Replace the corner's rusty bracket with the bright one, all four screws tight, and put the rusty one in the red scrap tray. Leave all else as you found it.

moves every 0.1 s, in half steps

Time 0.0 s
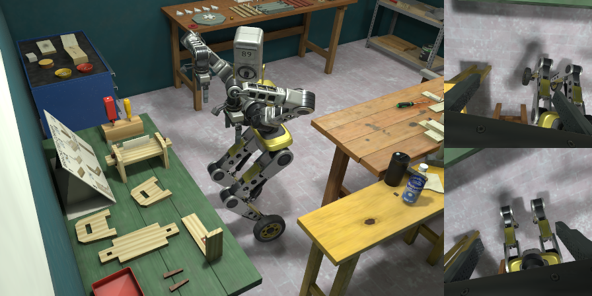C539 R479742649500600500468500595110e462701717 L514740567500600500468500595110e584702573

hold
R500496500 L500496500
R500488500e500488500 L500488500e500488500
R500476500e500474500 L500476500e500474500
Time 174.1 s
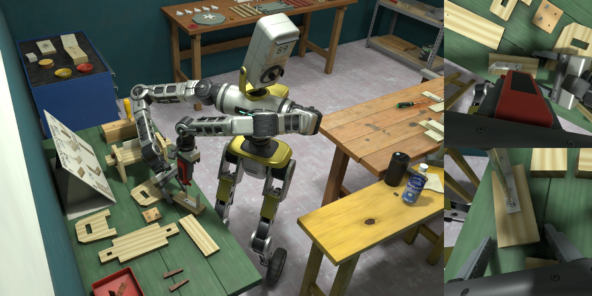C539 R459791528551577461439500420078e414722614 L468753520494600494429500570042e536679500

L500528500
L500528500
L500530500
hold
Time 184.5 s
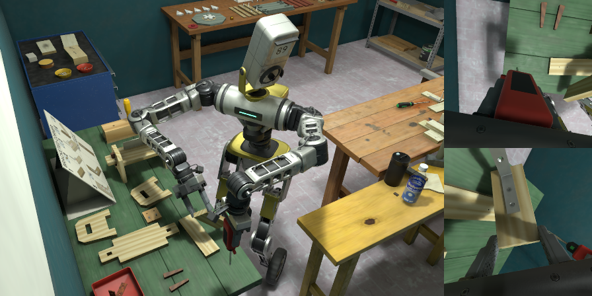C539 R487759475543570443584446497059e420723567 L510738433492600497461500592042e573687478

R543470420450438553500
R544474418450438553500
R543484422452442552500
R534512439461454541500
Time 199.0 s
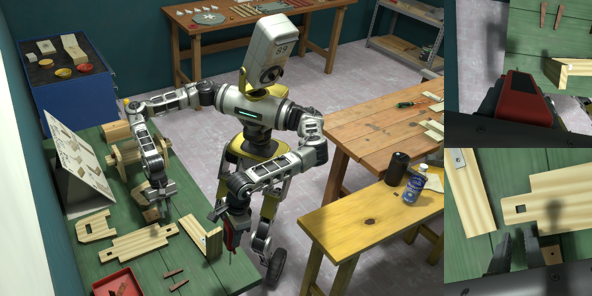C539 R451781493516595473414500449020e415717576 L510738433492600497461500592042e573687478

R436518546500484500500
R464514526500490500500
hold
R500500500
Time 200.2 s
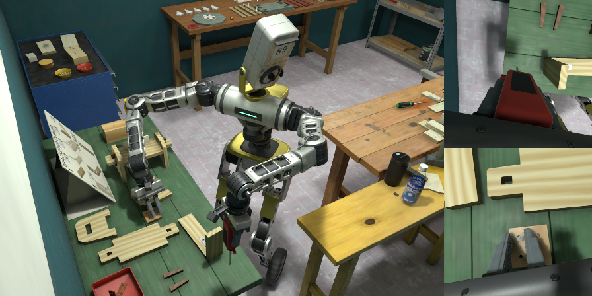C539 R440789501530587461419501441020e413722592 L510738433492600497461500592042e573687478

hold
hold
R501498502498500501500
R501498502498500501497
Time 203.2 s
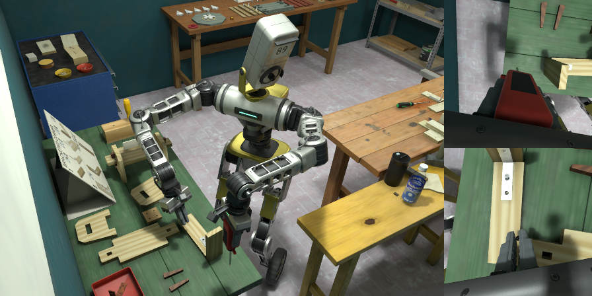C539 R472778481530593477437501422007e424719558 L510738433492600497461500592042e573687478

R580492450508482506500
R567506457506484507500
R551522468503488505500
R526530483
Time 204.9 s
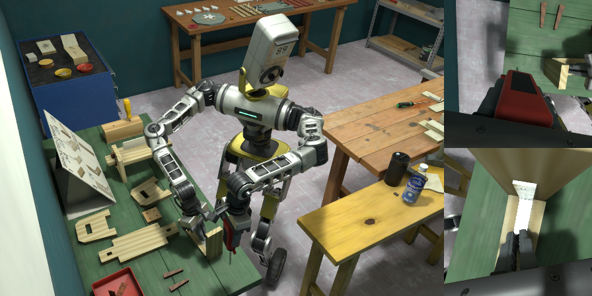C539 R487786471528595486448503415007e439722542 L510738433492600497461500592042e573687478

R500500500
hold
R500500500502504499500
R500500500502524499500
R499500498500544500500
R498500499498556501500
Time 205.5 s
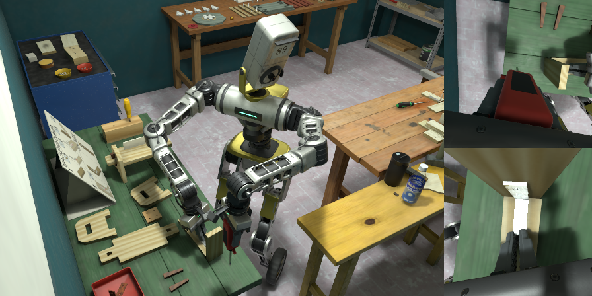C539 R487786471526595482434503425007e439722543 L510738433492600497461500592042e573687478

R498500499498558501500
R498502501500556500500
R498500501500556500500e499490498
R498500501502558499500
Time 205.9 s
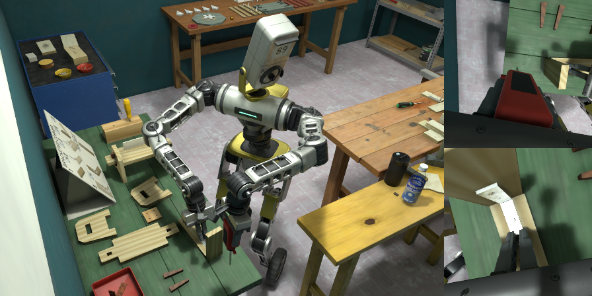C539 R487786471516595472409503458007e437721544 L510738433492600497461500592042e573687478

R498500501500554500513
R498500501500534500500
R500500500
hold
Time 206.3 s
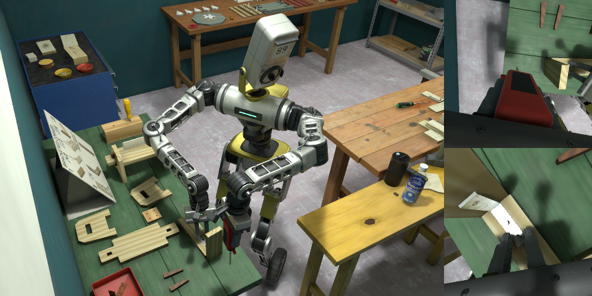C539 R487786471508595470402503482020e438721543 L510738433492600497461500592042e573687478

R502496499
R500476500
R500458500
R501468502
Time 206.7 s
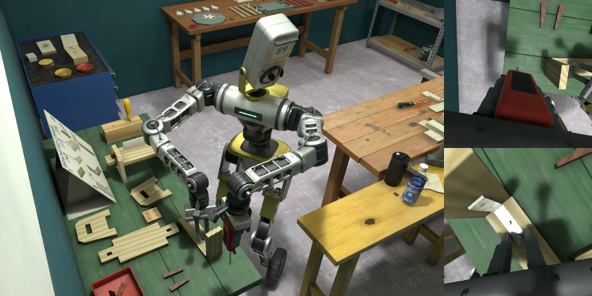C539 R487782470508595470402503482020e438719543 L510738433492600497461500592042e573687478

hold
hold
hold
R489504513493488498540 L500454500
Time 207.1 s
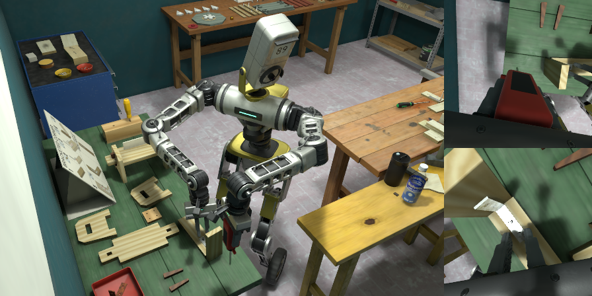C539 R487781471509595469402503481022e438718543 L511738433492600497461500592042e573687478

R481508528484474496540 L499414504
R474508536480468493540e445506558 L486402524
R477510537480468493518 L473424545500498500500
R476512535482468494500 L461456564500496500500e492466517
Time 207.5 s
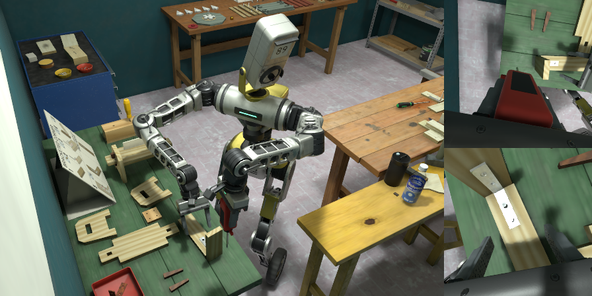C539 R482782477519590460408503462078e427719554 L508721437492600497460500592042e570680481

R478518535482470494500 L451484581500496500500e495472514
R483536529484474496500 L447498589500494500500e490480511
R487554522489480497500 L445500589502494499500e483484513
R492540510 L448512584502494499500e478490510
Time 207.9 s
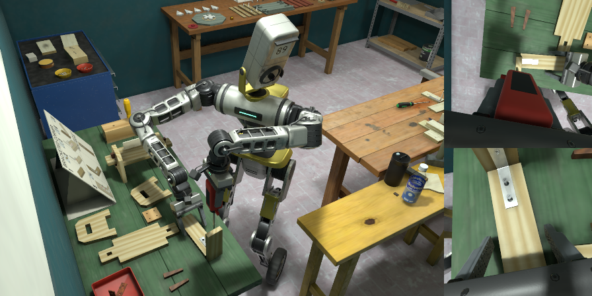C539 R478791484530584455417500444078e422724564 L496720458493600496456500590042e568675483

L455528572e479496508
R500500500500500500500 L473552545
L490572517
L499584502
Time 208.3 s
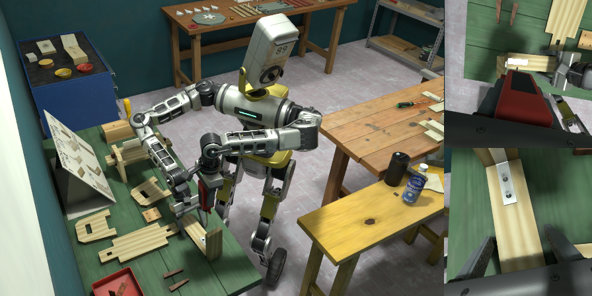C539 R478792484531584455417500444078e421725565 L490732466493600496455500589042e565677483

L502586499500498500500
L502586499e501532487
L500580500500500500500e497528490
L500548500
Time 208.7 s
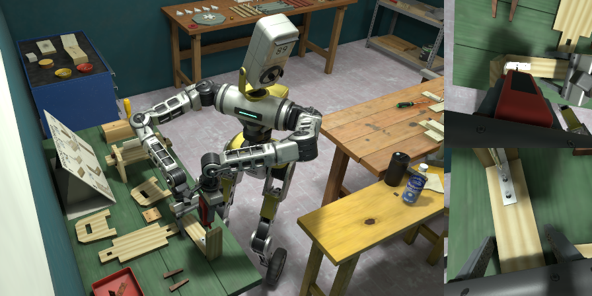C539 R478791484531584455417500444078e421725565 L491748466493600496454500589042e565685480

L500514500
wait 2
L500498500
hold
L502498499
hold
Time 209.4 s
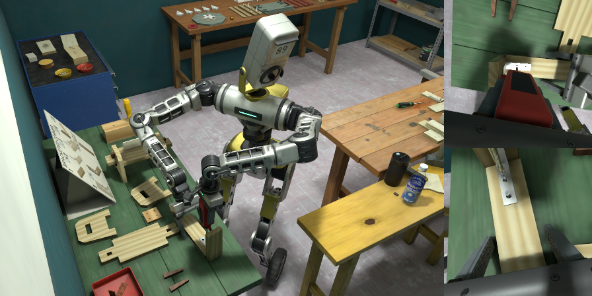C539 R478791484531584455417500444078e422725565 L491751465493600496454500589042e565685480

hold
hold
L498504501
L498510501
L500510500
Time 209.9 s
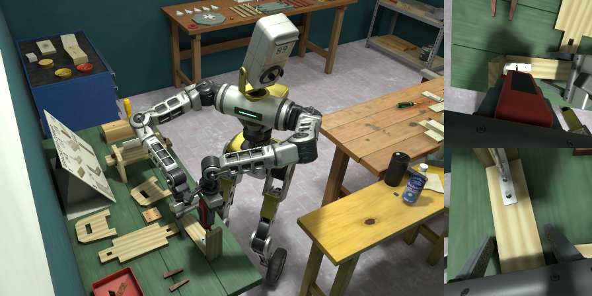C539 R478791484531584455417500444078e422725565 L490752465493600496454500589042e565686480

L500506500
L500506500
L500506500
L500510500
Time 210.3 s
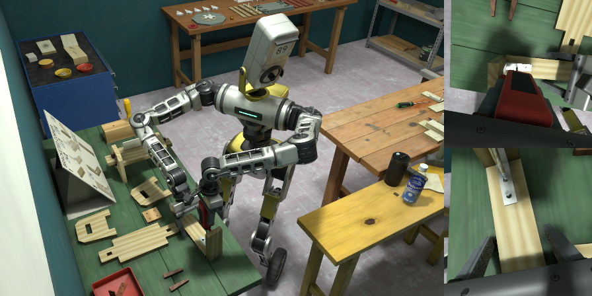C539 R478791484531584455417500444078e422725565 L490753465493600496454500589042e565687479

L500514500
L500518500
L501520502
L502522501
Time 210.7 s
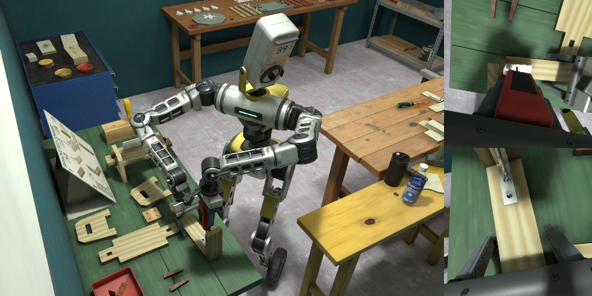C539 R478791484531584455417500444078e422725565 L490753465492600496454500589042e565687479

L502524499
L503526497
hold
L501528498
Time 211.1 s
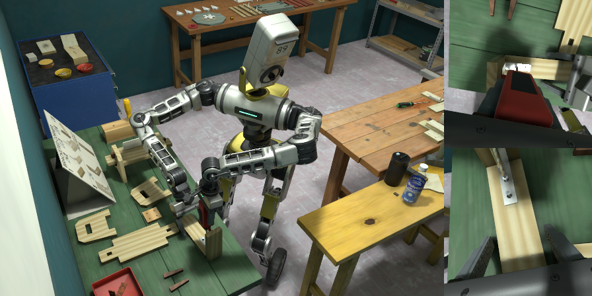C539 R478791484531584455417500444078e422725565 L490753466492600497454499589042e565687479

hold
L501530496
hold
L501532498500502500500
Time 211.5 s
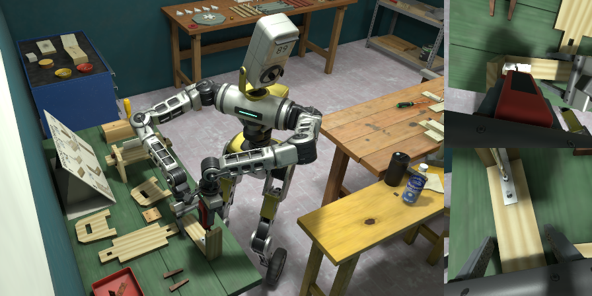C539 R478791484531584455417500444078e422725565 L490753466493600497454500589042e564687479

L503532497
L501534498
L501536498
hold
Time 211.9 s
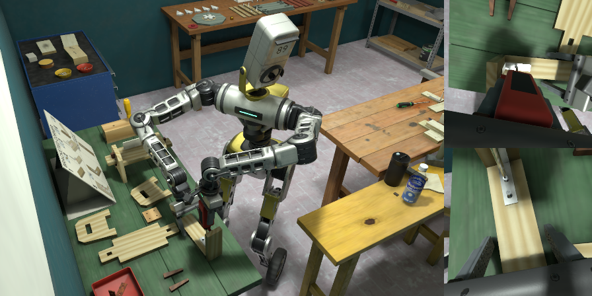C539 R478791484531584455417500444078e422725565 L490753466493600497454500589042e564687479

L501538496
L501538496
hold
hold
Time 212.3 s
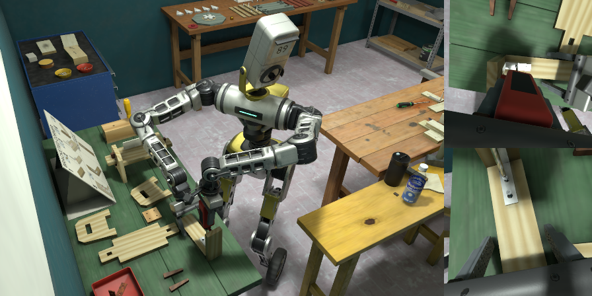C539 R478791484531584455417500444078e422725565 L490753466493600497454500589042e564687479

hold
hold
hold
hold
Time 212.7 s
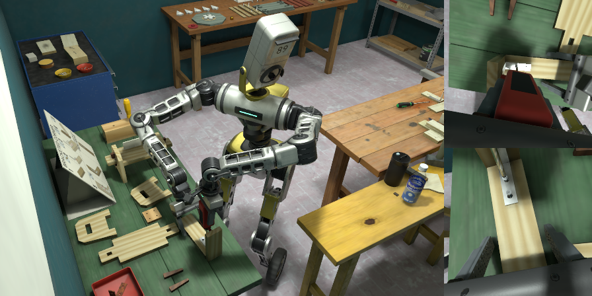C539 R478791484531584455417500444078e422725565 L490753466493600497454499589042e564687479

L501506498
L503480497
L499476498
R501498502 Le501486504
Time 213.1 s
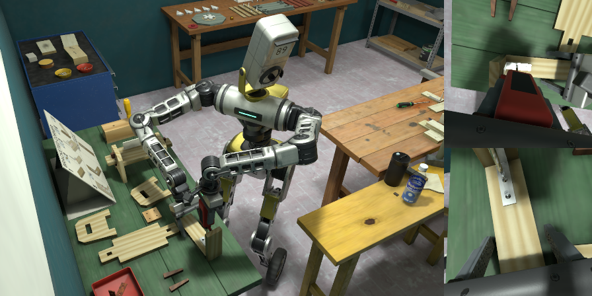C539 R478792484531584455417500444078e421725565 L491750465493600497455500589042e565686479

hold
hold
L483500521
L471502541
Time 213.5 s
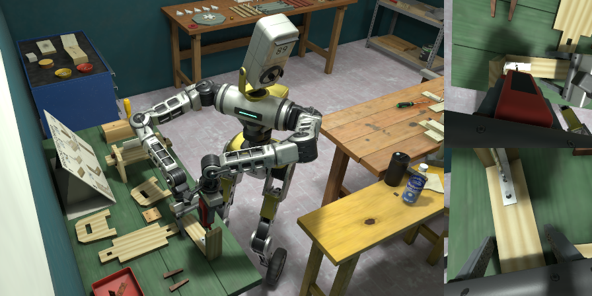C539 R478791484531584455417500444078e421725565 L490750467493600497455499589042e564685480

L476502535498500501500
hold
hold
L500498500502500501500
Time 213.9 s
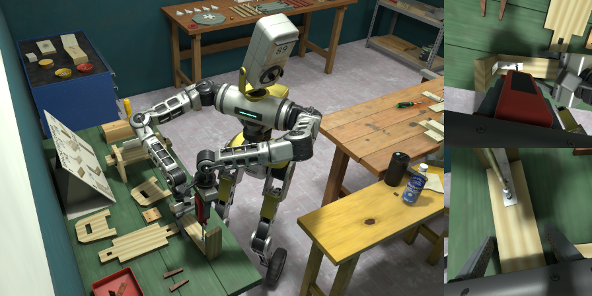C539 R478791484531584455417500444078e421725565 L487750471493600496455500589042e562685481

hold
hold
hold
L499502502
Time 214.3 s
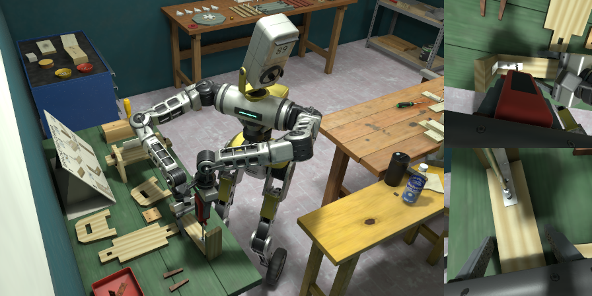C539 R478791484531584455417500444078e421725565 L487750471493600496455500589042e562685481

L497506503
L497508503
L499510502
L499514502
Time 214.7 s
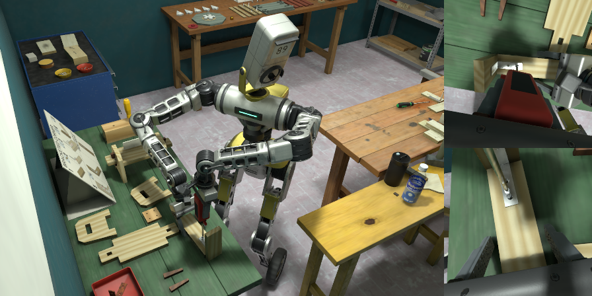C539 R478791484531584455417500444078e421725565 L486751471493600496455501589042e561685481

L499516502
hold
L498518501
L498524501
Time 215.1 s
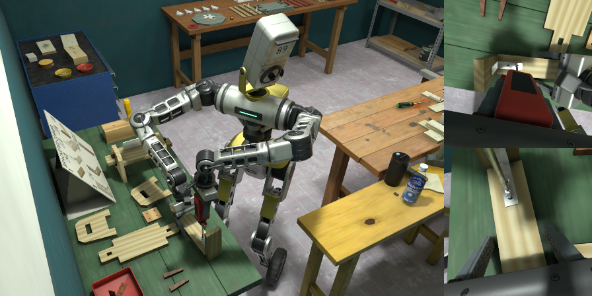C539 R478791484531584455417500444078e421725565 L486751471493600495454501589042e561685481

L499530502
L499534502
L498536501
L500538500
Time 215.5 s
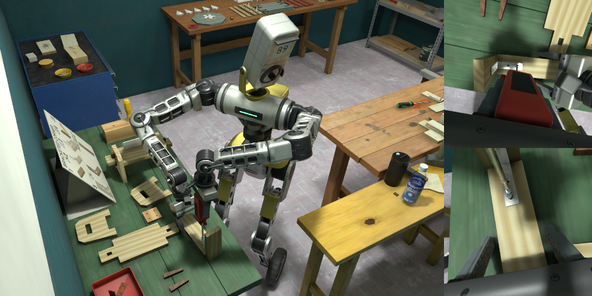C539 R478791484531584455417500444078e422725565 L486751472493600495454501589042e561686481

L500540500
hold
L498542501
L498544501
